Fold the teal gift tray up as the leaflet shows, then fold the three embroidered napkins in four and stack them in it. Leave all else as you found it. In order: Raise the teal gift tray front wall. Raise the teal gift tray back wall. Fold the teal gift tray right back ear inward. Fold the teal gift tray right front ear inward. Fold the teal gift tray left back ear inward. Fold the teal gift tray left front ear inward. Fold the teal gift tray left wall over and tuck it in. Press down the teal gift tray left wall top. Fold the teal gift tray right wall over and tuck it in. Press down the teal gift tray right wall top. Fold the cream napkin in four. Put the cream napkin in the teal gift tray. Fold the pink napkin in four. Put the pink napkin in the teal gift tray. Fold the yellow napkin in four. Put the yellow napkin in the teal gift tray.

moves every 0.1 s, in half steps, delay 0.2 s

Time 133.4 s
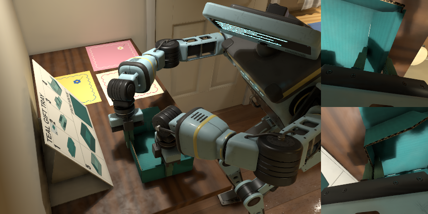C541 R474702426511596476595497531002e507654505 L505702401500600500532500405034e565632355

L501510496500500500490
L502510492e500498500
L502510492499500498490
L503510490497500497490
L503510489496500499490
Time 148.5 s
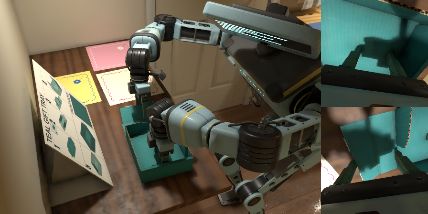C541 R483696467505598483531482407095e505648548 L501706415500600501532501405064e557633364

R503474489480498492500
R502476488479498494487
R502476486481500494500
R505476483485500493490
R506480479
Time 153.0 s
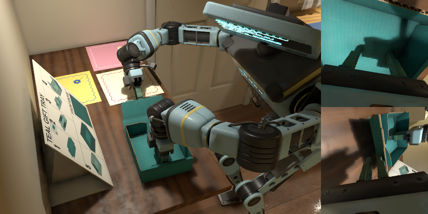C541 R483690468526562426521422441013e513664569 L501706415500600501532501405064e556633364

R512488462510500503500
R512490462511500503505
R511494464513500504500
R510498466513500504505
R509502469513500504500
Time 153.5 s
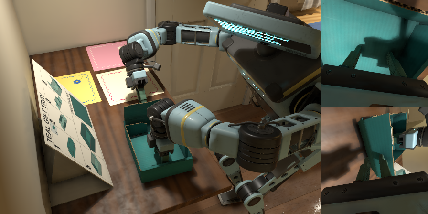C541 R486685457523570432523428434023e508659560 L501706415500600501532501405064e556633364

R506504473513500504505
R505506476511500503500
R504506480510500503517e494480479
R505508485e496486486
R505506485500498500507e497500489
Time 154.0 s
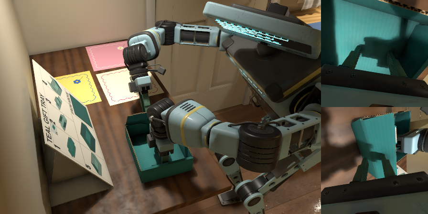C541 R489686450520578441525438426039e505655552 L501706415500600501532501405064e556633364

R505512485504498501500
R505512483508500502504
R505514483510500503500
R503516482511500503505
R502518486515500505500
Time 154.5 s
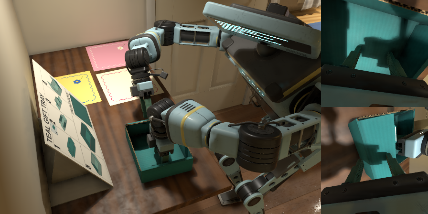C541 R490688446519581445526442423057e504653547 L501706415500600501532501405064e556633364

R502520488517498505503
R501522490517498505500
R500524492517500505500
hold
R498508499504500501500
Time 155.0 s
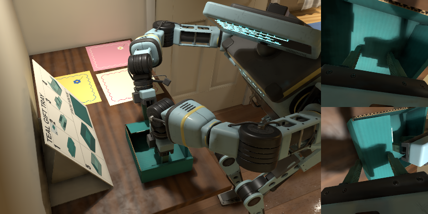C541 R491692443515589457529455416064e503650539 L501706415500600501532501405064e556633364

hold
hold
R498512499506500502500
R498522501511500503493
R498524501515500505500
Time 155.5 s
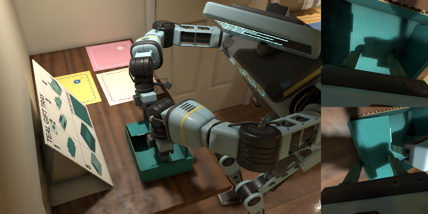C541 R491693443514591460530458414065e503650538 L501706415500600501532501405064e556633364

R497524503517500505491
R497524503519500506500
R498524501517500505490
R496524505517500507492
R498524501517498505490
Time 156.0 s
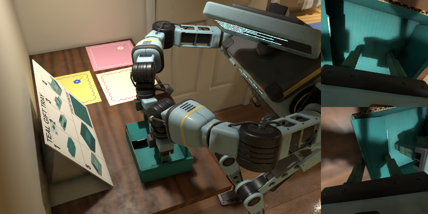C541 R491699444509596475531473409045e503648532 L501706415500600501532501405064e556633364

R496522505517498505492e501488475
R494514507517500507486
R494512505515500505500
R494508505513500504490
R494506505510500503500
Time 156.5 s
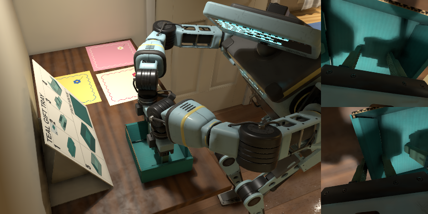C541 R490702446503600491532490406029e503645526 L501706415500600500532501405064e556633364

R494506507508500502490
R493504510508500502490
R493504510507498504490
R492504512507498504490
R492504512508500502490
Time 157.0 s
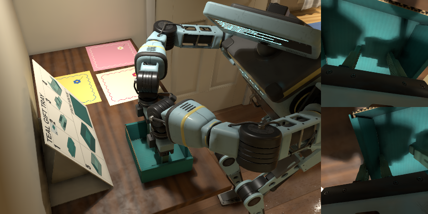C541 R490702447501600497532497405023e503644524 L501706415500600501532501405064e556633365

R493504510506500502490
R493504508505498504491
R494506507505498504492
R494506505506498502493
R494506505506498502493
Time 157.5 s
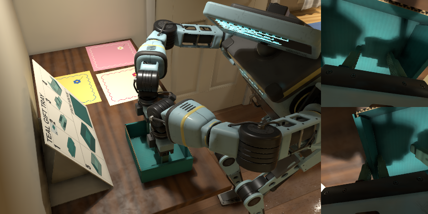C541 R490702448501600498532498405014e504643524 L501706415500600501532501405064e556633365

R495508503504498501494
hold
hold
hold
R496510501499498502507
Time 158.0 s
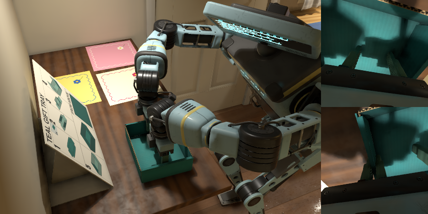C541 R490702449500600500532500405009e504643523 L501706415500600501532501405064e556633365

R496512501
R496516499
R498518499
R498522499
R498524501
R498526501
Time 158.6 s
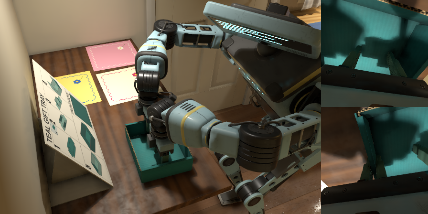C541 R489702449499600500532500405009e504643524 L501706415499600500532501405064e556633365

R498528501501498498507
R498528501
hold
R498520499
hold
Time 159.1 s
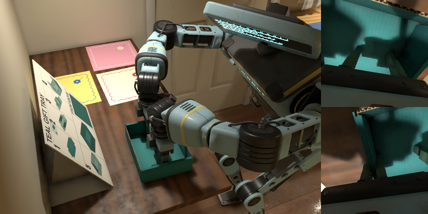C541 R489704448499600499532500405010e503645524 L501706415499600501532501405064e556633365

hold
hold
hold
R500508500501500498510
R500502500501500498512
R498496499
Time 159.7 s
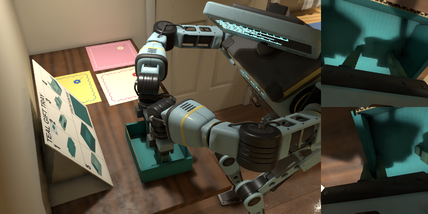C541 R489705449499600500532500405012e503645524 L501706415500600501532501405064e556633365

R498484499
R498466499
R498450499e504468501
R498444499e504466499
R498446499e504472499
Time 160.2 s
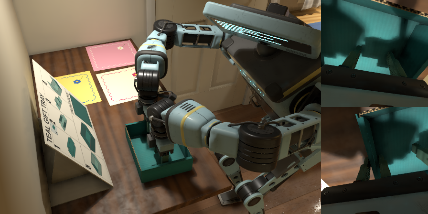C541 R489698449500600500532500405022e504641524 L501706415500600501532501405064e556633365

R498462501e504476501
R498478501e501484498
Re501496498
R498500499
hold
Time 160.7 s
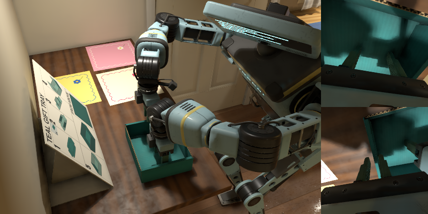C541 R489688449500600500532500405022e505636524 L501706415500600501532501405064e556633365

hold
R496504507
R492506512
R493510510
R496512505
R497514503
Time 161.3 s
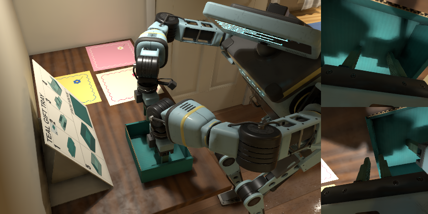C541 R489689451500600500532500405022e504637526 L501706415500600501532501405064e556633365

R498516501
R498514499
R498520499
R498524499
R498526501
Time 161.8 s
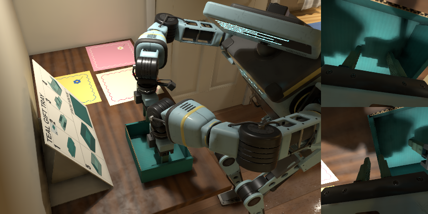C541 R489691451500600499532499405022e504638526 L501706415500600501532501405064e556633365

hold
R498526501
hold
hold
hold
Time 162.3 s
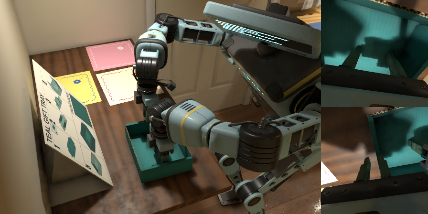C541 R489691451500600498532498405021e504638527 L501706415499600500532501405064e556633365

R498520501 L501516498
R498514501 L501512498
R497500503 L501500498
R497486503504498501503 L501488498
R497472503502494501500 L501470498
R498464506500488500504 L502452501e508470502
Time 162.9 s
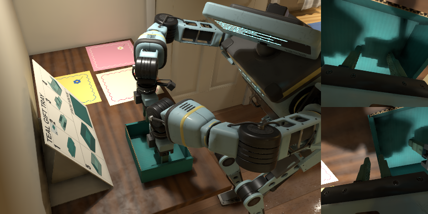C541 R488690451500600500533500406023e504637526 L501705415501600500532500405064e557633365

R495470515500478500500 L499442502
R492474525500472500503 L497436503500500500497
R490478533500468500500 L497436503
R489480536500468500504 L499438504
R488486538502468501500e503492532 L500458506500504500500
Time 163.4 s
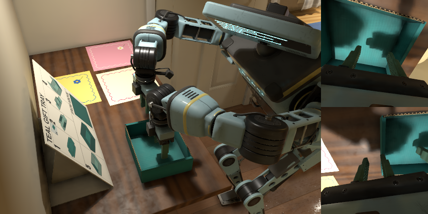C541 R487682456500600499552500415030e505634531 L501689415500600500532500405064e559625365

R488490538502468501500e503490530 L498476508500510500500
R490494534500468500500 L498490506500518500500
R490498533501468498503 L500494508500526500497e498492508
R491502529501468498500 L501498511500528500500
R491502529500468500500 L502498515500528500500
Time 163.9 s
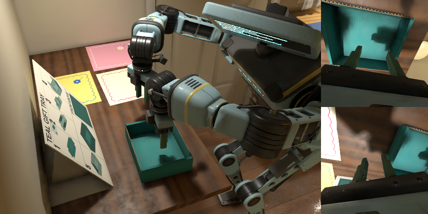C541 R484679466500600500576500435037e505634539 L501682417500600500519500402058e559622367

R493502529500468500500 L504500516501528498500
R494500527500468500503 L503498518500528500500
R494500527500468500500 L505498518500528500500
R496500528500468500500 L506498521500528500497
R496500528502470501500 L506498523500528500500
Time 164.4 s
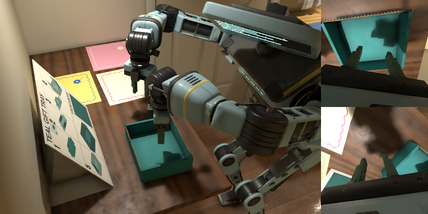C541 R482679474500600500592500461040e506636546 L501681422500600500492500400058e557623369

R496500526502468501503 L507498525500528500496
R496502526500468500500 L509500526500528500500
R496502526500468500500e505500525 L508500528500528500500e493496515
R498502527500468500500 L509500532501528498500
R498500527500468500503 L511498533501528498500
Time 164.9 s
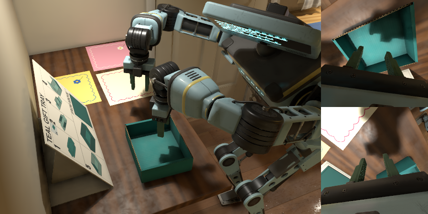C541 R481679482500600500600500491043e507637553 L503681428500600500466500406054e555623372

R498502527500468500500 L511498533500528500500
R499502525500468500500 L510500535500528500497
R501502525501470498500 L512500537500528500500
R501502525501470498500 L513500539500528500500
R501502525500468500500 L515500540500528500500
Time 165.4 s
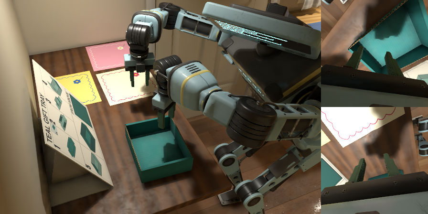C541 R480680489500600500598500522046e508638559 L506680438500600500442500419054e552624377

R501502523500468500504 L514500542500528500496e490496526
R502504521500470500500 L513500539500526500500e493494523
R501504519500474500500 L512500537502524501500
R502502515500478500500 L510500530502520499500
R503502511502482501500 L509500526501514498500
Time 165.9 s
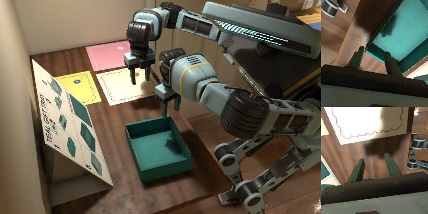C541 R481680495500600500588500548050e510640564 L510680449500600500423500436050e550624383

R502502509502488501500e502492507 L506500516500510500500
R500502506500494500500e503492505 L503500509500506500500
R499500502e501498502 L501500504
hold
L500500500
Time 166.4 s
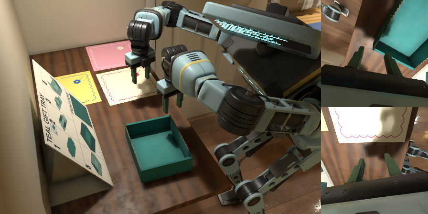C541 R481681497500600500582500557050e511640566 L511680453501600500418501443050e549624386

hold
hold
hold
R500498500
R502498501
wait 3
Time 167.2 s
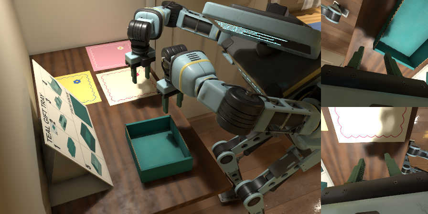C541 R481680497500600500582500557050e511640566 L512680453501600500418501443050e549624386

B502498498
B506493494
B511486487
B517479481
B522474476
B525470472
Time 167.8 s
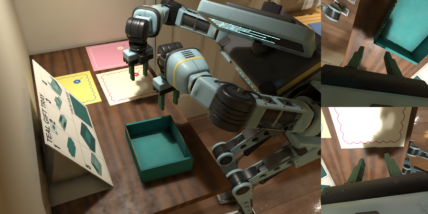C541 R476680506500600500584500554050e508640574 L505680461500600500416501446050e539624393

B527467469
R500500500 B528466469
B527468470
B524471472
B521475476
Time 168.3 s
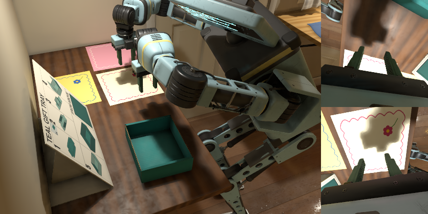C541 R461681536500600500590500544050e501640600 L485681489501600500410501456050e511624416

B516480482
B511487488
B505494494
hold
hold
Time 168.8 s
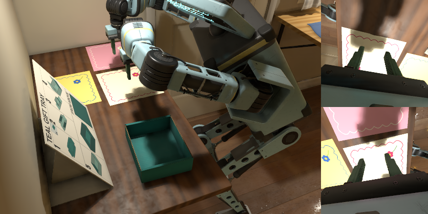C541 R455681553500600500592500538050e499640614 L475681504501600500408501462050e498624430

hold
hold
R498510501 L500510500
R500522500 L500520500
R500534500 L500532500
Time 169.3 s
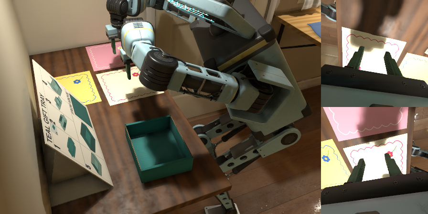C541 R455681553500600500592500538050e499640614 L476681504501600500408501462050e498624430

R498542501 L500540500
R498546501 L501544498
R498546499 L499544498
R498546501 L500544500e496516501
R498546501 L500544500
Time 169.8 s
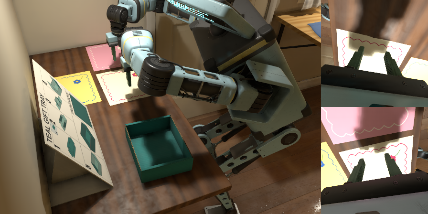C541 R455692553500600500592500538050e499645615 L476692503501600500408501461050e496630430

R499544502 L500544500
R500544500e501512502 L500542500
R500536500 L500534500
R500526500 L502526501
R500518500 L500516500
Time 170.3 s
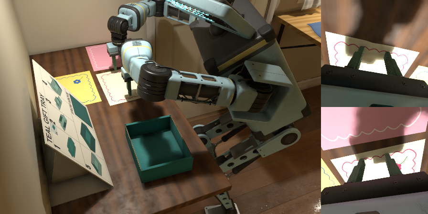C541 R454704553500600500592500538050e499650615 L476703503501600500408501461050e495636430

R500510500 L500510500
R500506500 L500506500
R500504500 L500506500
hold
hold
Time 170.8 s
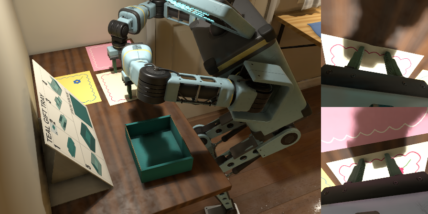C541 R454707553500600500592500538050e499651615 L476706504500600500408500461050e494637430

R500504500500500500494 L500502500500500500493
hold
hold
L498504499
R500504500500500500494 L498504499500500500494
hold
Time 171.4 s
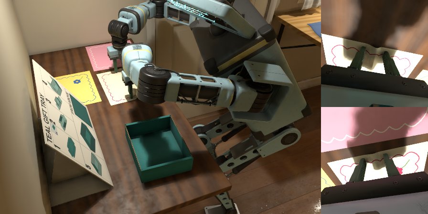C541 R454707553500600500592500538044e499651615 L476706504500600500408500461043e494637430

hold
hold
R500504500500500500493 L501504498500500500494
hold
hold
hold
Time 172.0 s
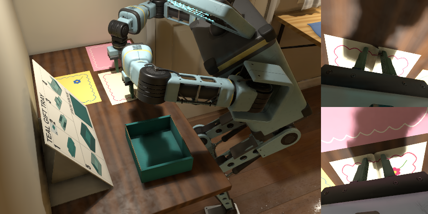C541 R455707553500600500592500538031e499651615 L476706504500600500408500462032e494637430

R500504500500500500495 L500504500498500499494
hold
hold
hold
R500504500500500500493 L498504499500500500494
hold
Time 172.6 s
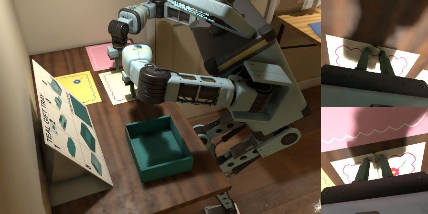C541 R455707553500600500592500538026e499651615 L476706504500600500408500462026e494637430

hold
hold
R500504500500500500494 L498504499500500500493
hold
hold
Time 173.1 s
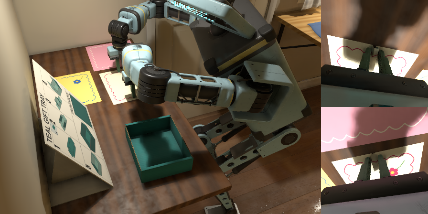C541 R455707553500600500592500538013e499651615 L476706504500600500408500462013e494637430

hold
R500504500501500498495 L501504498500500500495
hold
L498504499498500499503
hold
R500504500500500500495 L500504500500500500495
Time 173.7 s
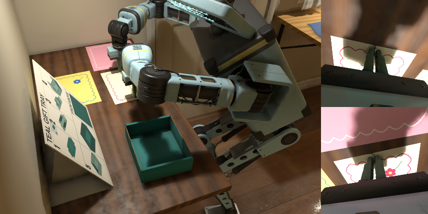C541 R455707553500600500592500538007e499651615 L476706504500600500408500462006e494637430

hold
hold
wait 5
R500500500 L499500498
R500494500 L499494498
R500484500 L498482499
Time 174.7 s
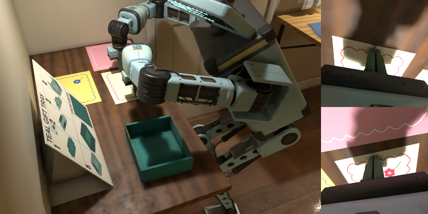C541 R455707553500600500592500538002e499651615 L476706503500600500408500462002e494637430

R500474500 L500472500
R498466499e500492500 L498466499e504476499
R499462498e499482498 L497462497
R498462493e497478495 L496460493
R497460491e496480493 L493458488
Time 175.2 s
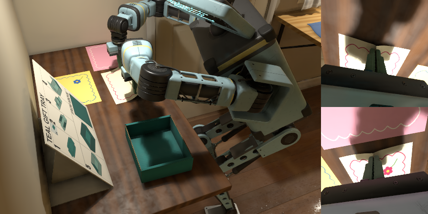C541 R454700553500600500592500538002e499648615 L475698503500600500408500462002e495633429

R494460486e490482484 L490458484
R489462482e489482482 L489462480
R490466478 L489466476
R489468476500502500500 L489470476498502499500
R489476476 L487476475
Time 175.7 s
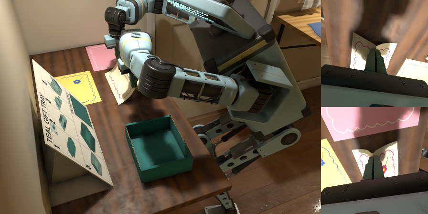C541 R452689549500600500592500538002e496643611 L473688498500600500408500462002e497628425

R489480476 L485482473500502500500
R488484471499502502500 L485486468
R487486467 L484486464500502500500
R486486464500502500500 L484486464
R486488462 L482488461
